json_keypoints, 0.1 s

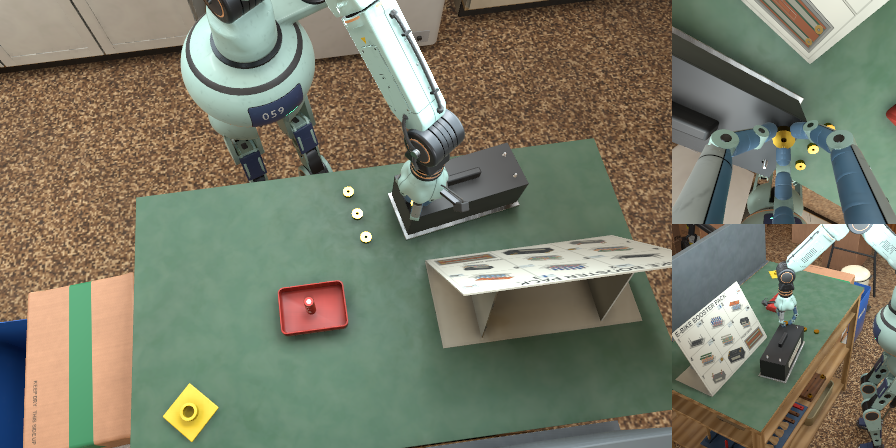R 523 115 117, 0 0 -100, -26 -97 0, 19, tips 0 -17 146, 15 8 146, -16 8 146. Base. Camera 850 -241 1097, -35 18 -92, 51 86 -3
{"arm": {"points": [522.9, 114.2, 237.0, 527.7, 133.4, 117.1, 517.8, 96.0, 117.0], "thumb": [0.0, -17.4, 146.1], "index": [15.0, 8.1, 145.9], "middle": [-15.6, 8.1, 146.5]}, "base": [0.0, 0.0, 0.000]}

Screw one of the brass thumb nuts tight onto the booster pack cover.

{"arm": {"points": [521.6, 114.2, 237.1, 530.2, 123.4, 117.1, 513.3, 106.1, 117.0], "thumb": [0.0, -9.4, 142.6], "index": [4.0, 4.6, 140.9], "middle": [-5.5, 1.1, 141.0]}, "base": [0.0, 0.2, 0.000]}
